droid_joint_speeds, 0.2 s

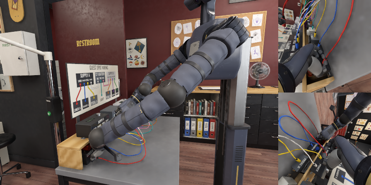R joints 52 15 -88 97 7 -64 1, 531 47 162, 66 -33 -67, 28 94 -19, 1, tips 17 35 106, 18 57 108, 6 45 64, -10 42 57, -22 42 51. L joints 49 22 -72 33 -51 48 31, 637 161 22, 57 -19 -80, 32 95 0, 1, tips 18 -35 107, 19 -56 108, 6 -45 63, -10 -43 56, -22 -42 51. Torso joints 852. Base. Camera 420 817 435, -1 -99 -16, -100 1 -3

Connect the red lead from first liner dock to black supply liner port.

[0.00, -0.01, 0.00, -0.02, 0.00, 0.00, 0.00, 1.00, 0.000, 0.000, 0.000, 0.000, 0.000, 0.000, 0.000, 0.000, 0.000, 0.000, 0.000, 0.000, 0.000, 0.000, 0.000, 0.12, 0.16, -0.44, 0.53, -0.42, -0.52, 0.56, 1.00, 0.000, 0.000, 0.000, 0.000, 0.000, 0.000, 0.000, 0.000, 0.000, 0.000, 0.000, 0.000, 0.000, 0.000, 0.000, 0.000, 0.000, 0.000, 0.00]
